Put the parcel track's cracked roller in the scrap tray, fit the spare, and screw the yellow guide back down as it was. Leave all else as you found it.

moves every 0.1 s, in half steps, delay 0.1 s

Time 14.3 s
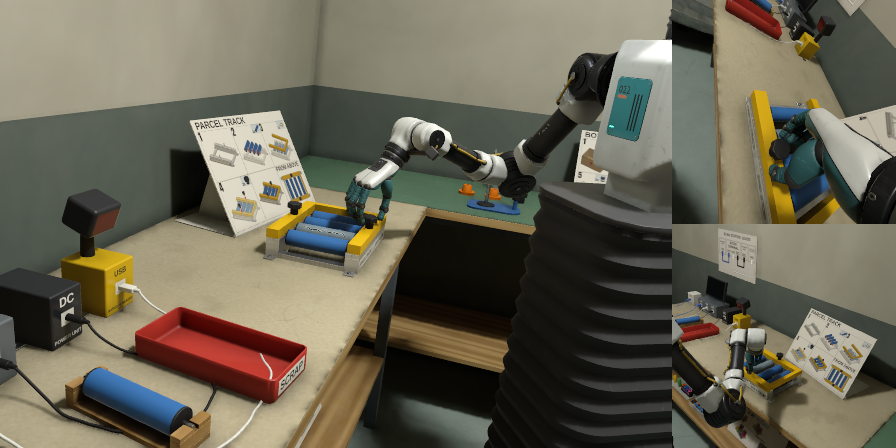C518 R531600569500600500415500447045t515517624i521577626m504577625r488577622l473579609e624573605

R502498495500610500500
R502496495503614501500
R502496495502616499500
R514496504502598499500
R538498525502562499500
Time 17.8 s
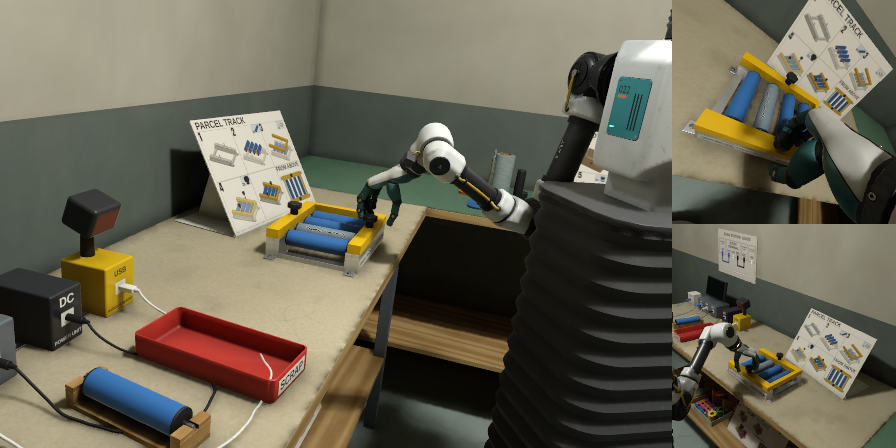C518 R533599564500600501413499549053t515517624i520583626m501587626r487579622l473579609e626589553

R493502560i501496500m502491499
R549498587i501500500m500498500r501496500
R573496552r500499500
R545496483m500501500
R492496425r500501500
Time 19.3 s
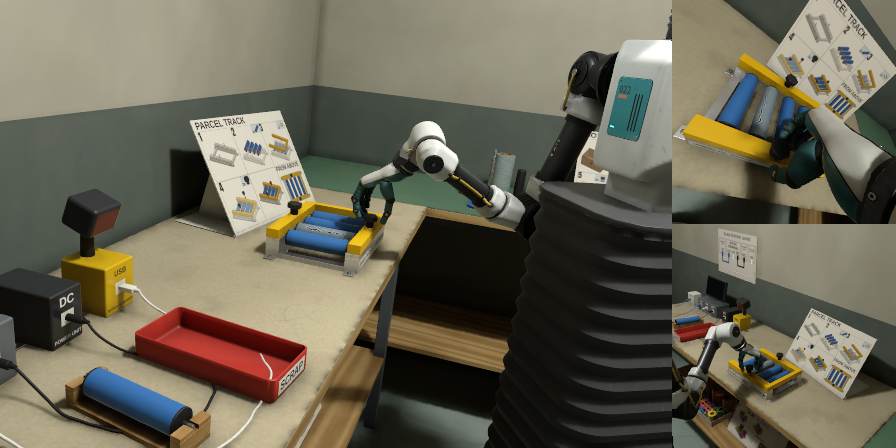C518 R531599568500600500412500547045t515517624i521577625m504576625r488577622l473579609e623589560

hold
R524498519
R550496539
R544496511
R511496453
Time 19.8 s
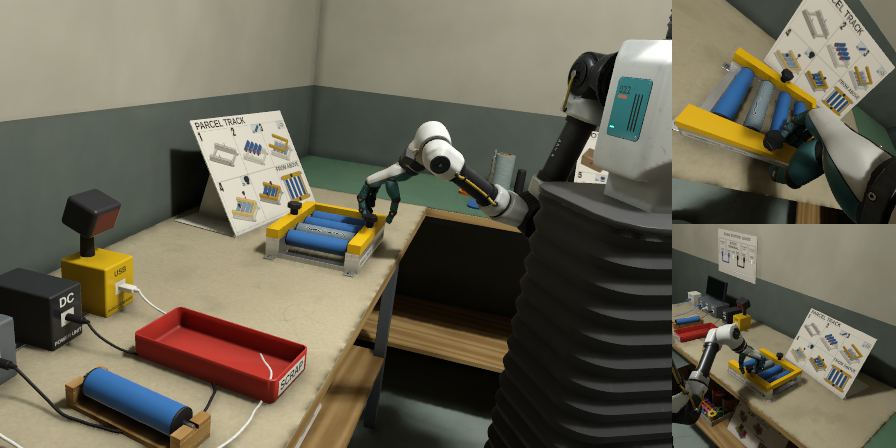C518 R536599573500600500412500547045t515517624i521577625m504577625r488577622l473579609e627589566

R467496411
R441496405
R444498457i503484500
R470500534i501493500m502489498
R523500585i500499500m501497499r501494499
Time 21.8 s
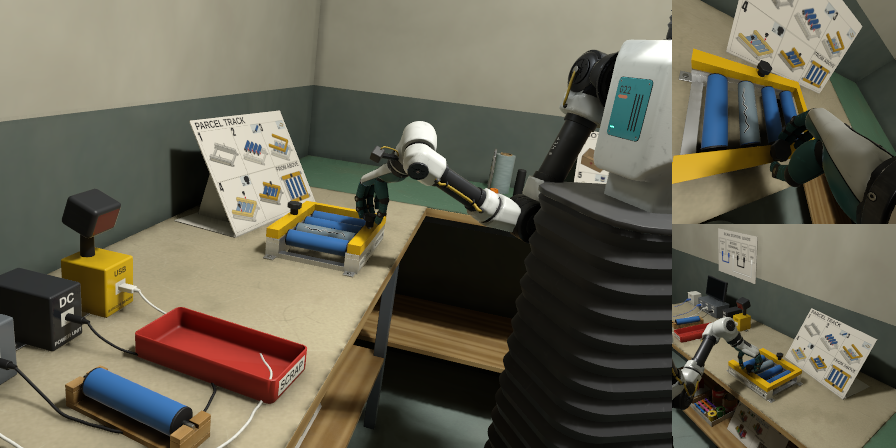C518 R531599568500600500444500583034t515523624i521572625m504573625r487571621l472574609e617587550

R503498501t499502501m500496500r500496500
Rm499500500
Rt500508498i500495499m500499499r500497500l500498500
R501494497500498500500t501518495i499489498m500496499
R502494499500464500500t502524492i499486497m501493498
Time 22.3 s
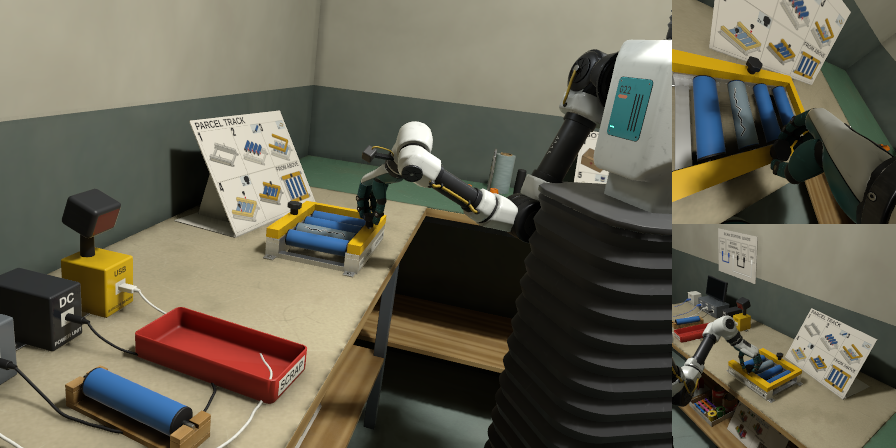C518 R531599568501600500450500587030t515525624i521571625m504570625r487566621l472569609e615586548

R502494499500422500500t502522493
R503494501501390502500t503526491i500485496m500491497r500499500l500498500
R503494501499380503500t503528490i500484496
R502494499498380501500t502530488i500483495m500491497
R502494499500384500500t501529489r500498500l500498500
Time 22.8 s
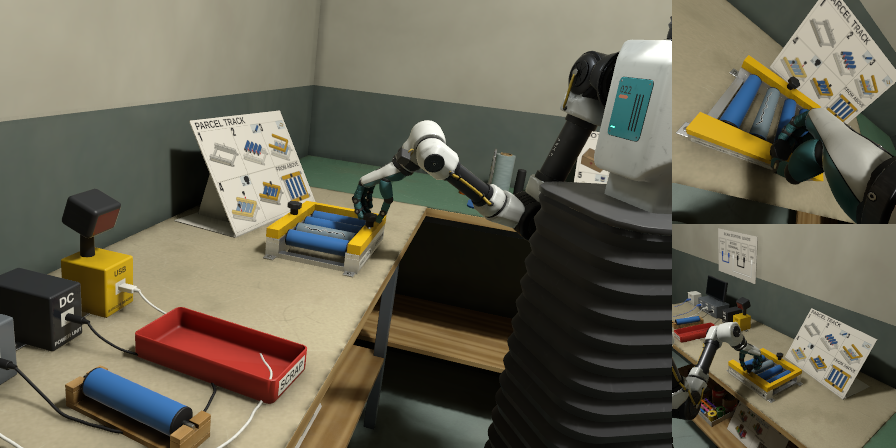C518 R531599568500600500406500534027t517527624i521570625m503569625r487565621l472567609e623588562

R501494497500386500500t501527491i499483496
R501494497498388501500t500525491i499484496m501492498
R501494497497388499500t500522493i499486497
R502496499497386499500t500519494i499487497m501493498
R502496499497384499500t500515496i499489498m501493498
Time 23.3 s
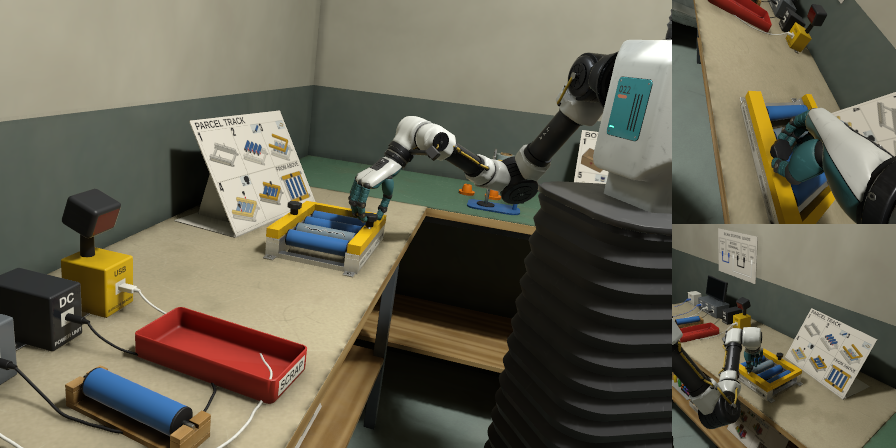C518 R531599569500600501416501445027t515527624i522570625m504569625r487563621l472565609e624576601

R500496500497384499500t501514496i499490498m500493498
R500496500497384499500t501513497m500494498
R500496500498382501500
R499494498498392501500t502515496i499489497m501493498
R501490497500430500500
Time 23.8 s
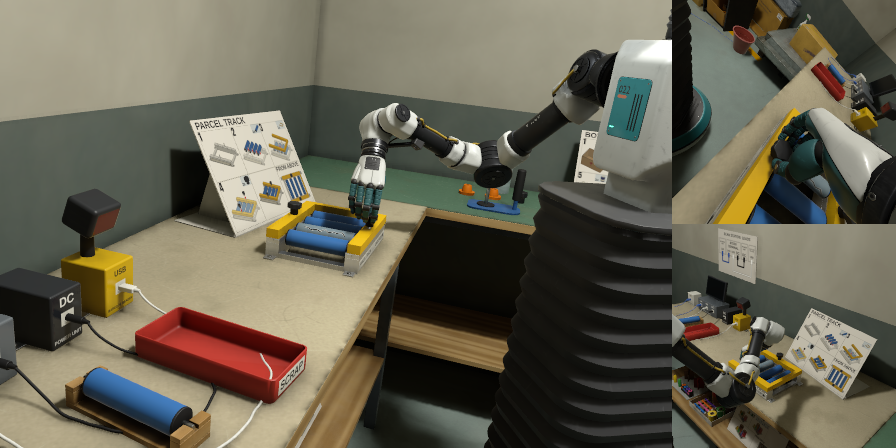C518 R531599569499600500504500400028t515526624i521570625m503569625r487563621l472565609e604568599

R501490497
Rt501516496i500490498
Rt501512497i500493499m500496499
hold
hold
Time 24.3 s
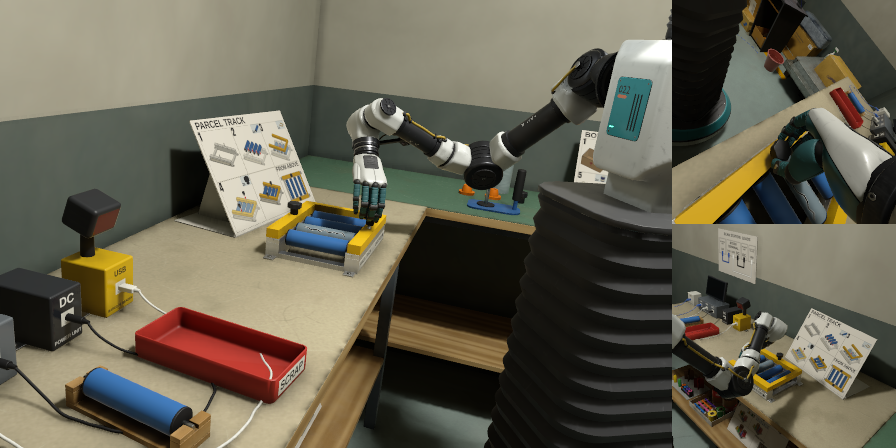C518 R531598569499600500517500401028t515526624i521570626m504569625r487563621l472565609e600567596

R501492497t501511497
R502488499
R502484499
R502482499
R503476496
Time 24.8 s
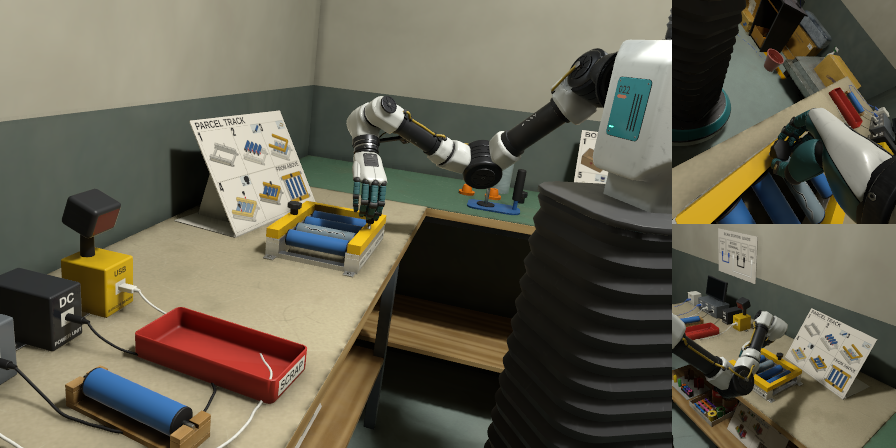C518 R531596569500600500517500401029t515526624i521570626m504569625r487563621l472565609e600567597

R502474495t501513497i499491498m501495498
R491480482500508500500
R478490467500516500500
R464496444500526500500
R455496431500532500500
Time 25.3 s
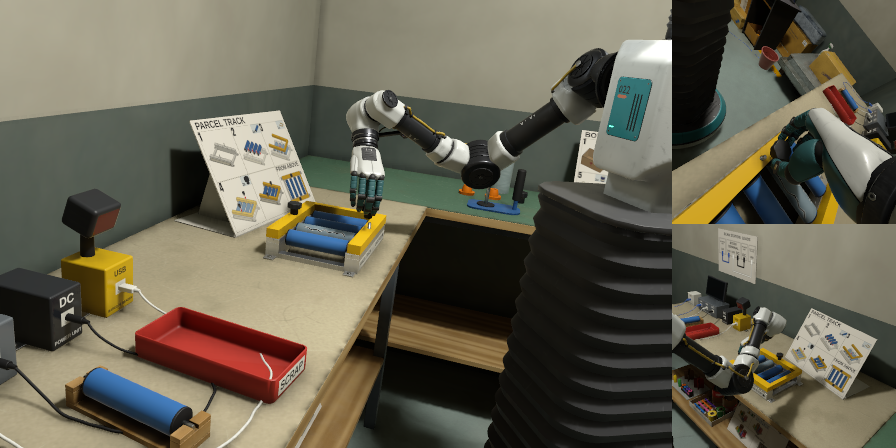C518 R528593565500600500511500401028t515526624i521570626m504569625r487563621l472565609e598567595

R446496420500538500500t501514497
R443496417500540500500t501516496i500489497m500494498
R444496416500540500500t502519495i500488497m500493498
R444494416501542502500
R444494416501542502500
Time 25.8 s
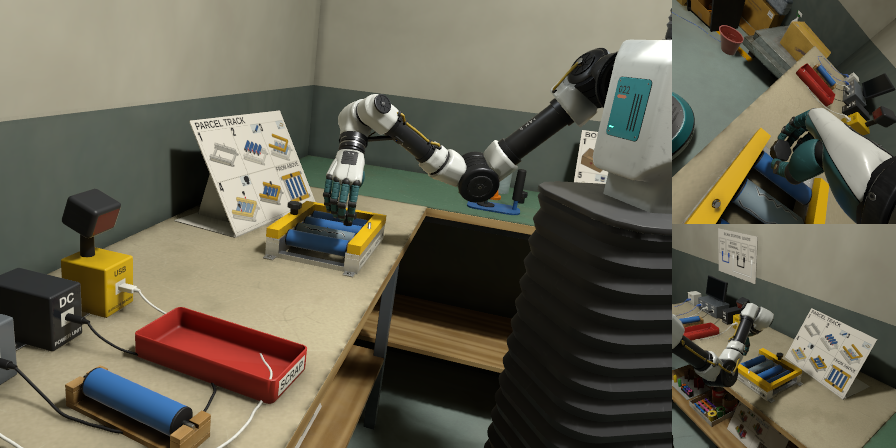C518 R515593547501600500480500402028t515526624i522570625m504569625r487563621l472565609e591571575

R443496417501542502500t502518495i499489497
R444498419501540502500
R448506423501540502500
R461524439501540502500t501517495m500494498
R472544456501540502500
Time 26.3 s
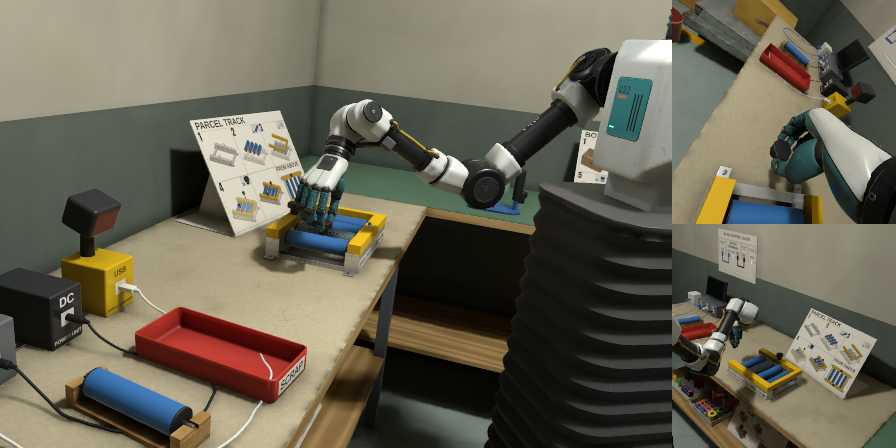C518 R502594528501600500448500414028t515526624i522570625m504569625r487563621l472565609e587570553

R486566478501540502500
R495576491501538502500
R504580498501534502500
R504570500501528502500
R504554498501518502500
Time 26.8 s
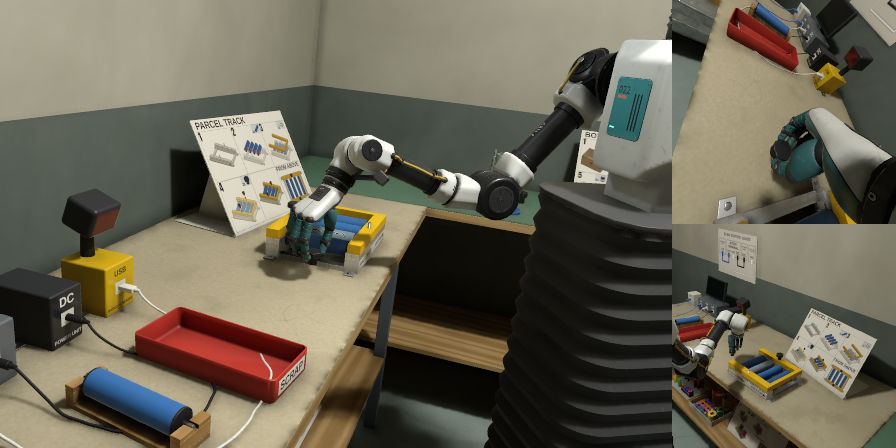C518 R499611523501600500424500435028t515526624i522570625m503569625r487563621l472565609e594575544

R502538499501510502500t501513497i499492498m501495499
Rt500504499i500497499m500498499
Rt500499500i500501500m500501500r500501500l500501500
Rt500497500i500503500m500503500r500504500l500504500
Rt500495500i500505500m500505500r500506500l500506500
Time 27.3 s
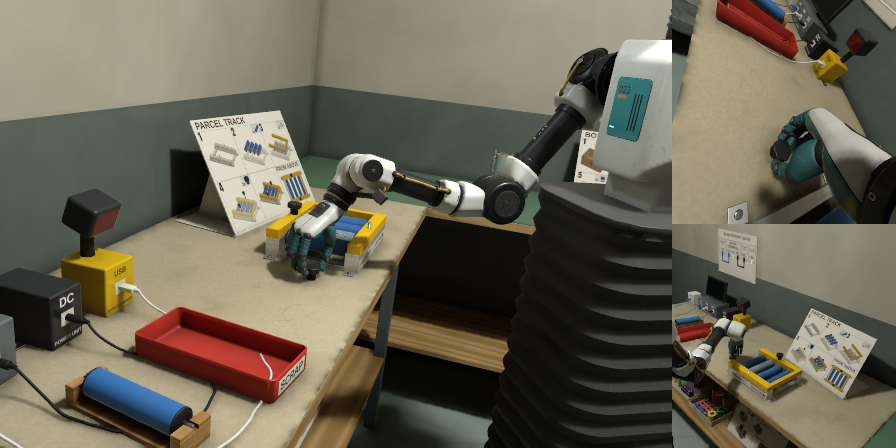C518 R499617523500600500421500439031t515524624i522571625m503570625r487564621l472566609e595575544

Rt500490500i500509500m500509500r500514500l500513500
Rt500492500i500505500m500506500l500512500
Rt500495500
R502494499m501501500r500503500
R502478499
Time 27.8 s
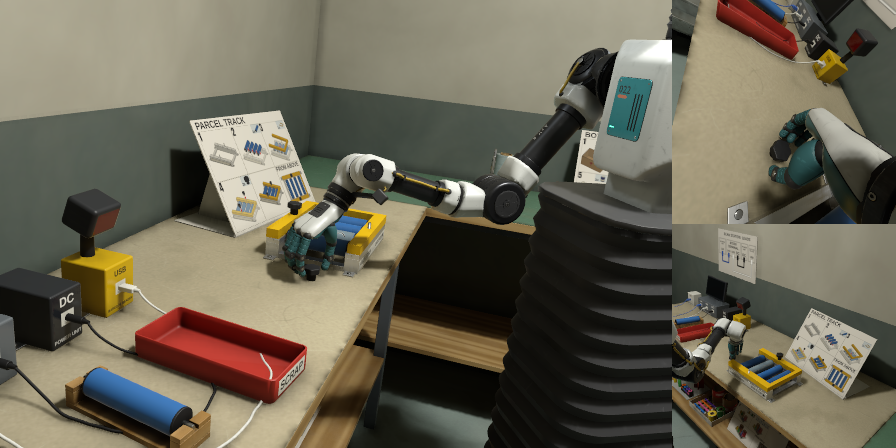C518 R499617523500600500421500439047t515515624i522578625m503578625r487578621l472580609e595576544

R502458499500502500500
R502434499500510500500
R502420499500522500500
R500410504500532500500
R500410513500538500500
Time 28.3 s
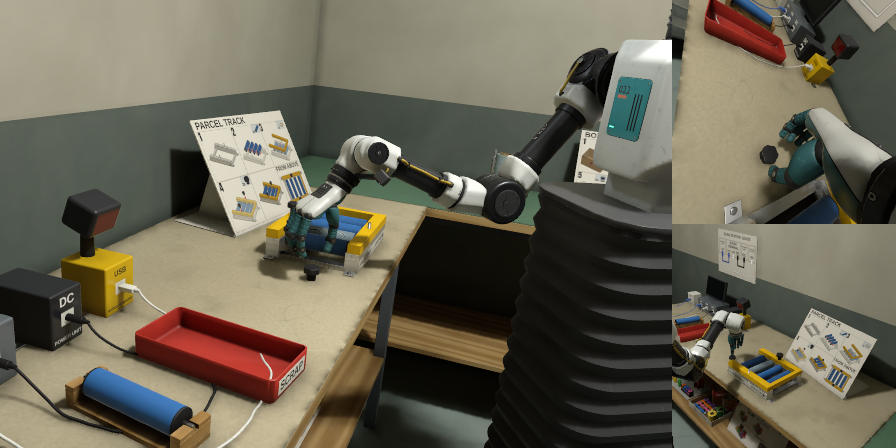C518 R499605523500600500416500446048t515515624i522578625m504578625r487578621l472580609e595575542

R494426535500540500500
R488450558502540499500
R483476584502540499500
R479488597500540500500
R480496603500540500500
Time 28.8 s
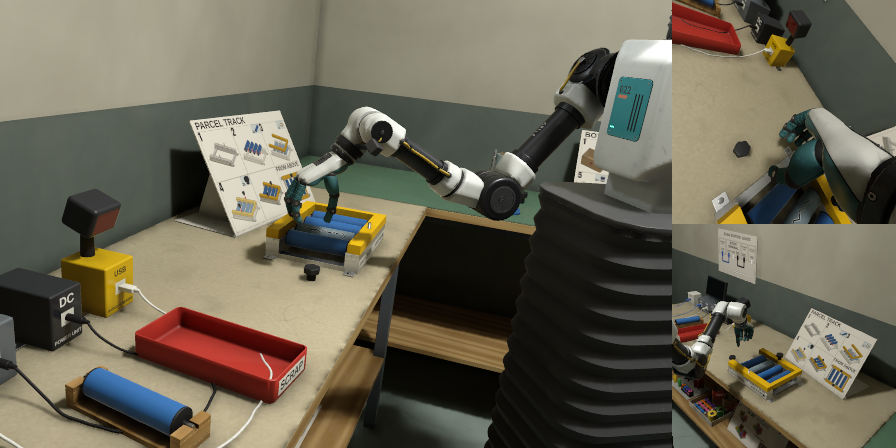C518 R496592536500600500403500476048t515515624i522578625m504578625r487578621l472580609e592573544

R478498604500542500500
R479496602503542501500
R477496603503540501500
R478494604503540501500
R480496603500540500500
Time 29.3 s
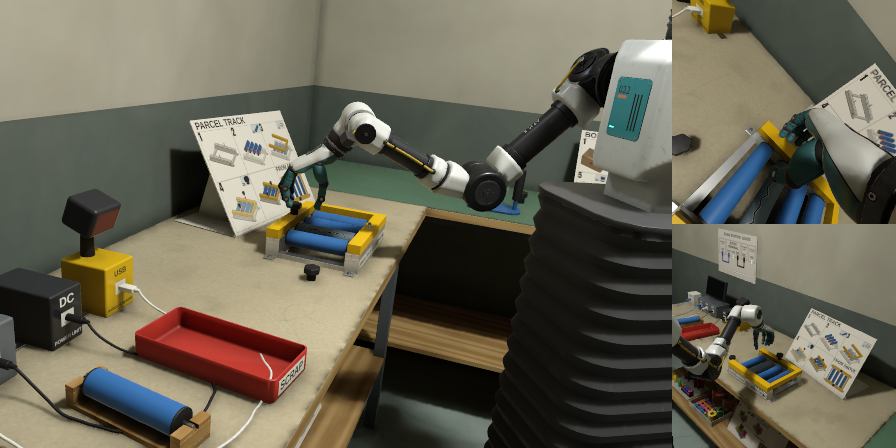C518 R489592563500600500401500512048t515515624i522578625m504578625r487578621l472580609e588571560

R481496601500540500500
R482498591501536502500
R485504567501530502500
R493514538501522502500
R499512514
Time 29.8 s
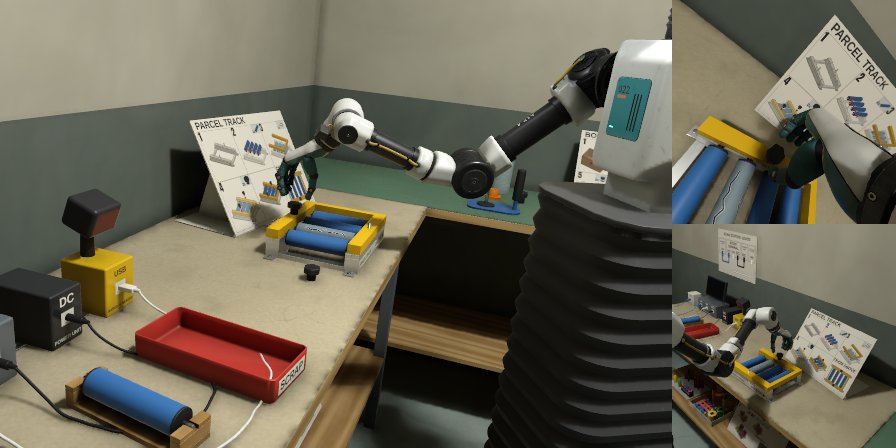C518 R485593582500600500407500538048t515515624i522578625m504578625r487578621l472580609e585567567

R504502503502506499500
R504496498
R503496496500500500500
hold
hold
